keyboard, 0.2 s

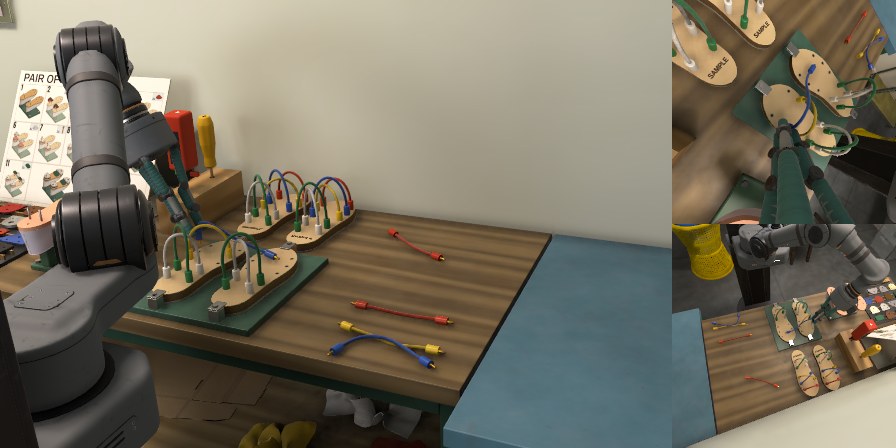R -276 527 1277, 42 88 -24, 74 -48 -47, 13. Base. Camera 598, -2 39 92, 100 6 0

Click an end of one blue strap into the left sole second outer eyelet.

> a3 f3 s1 k1 l1 x13
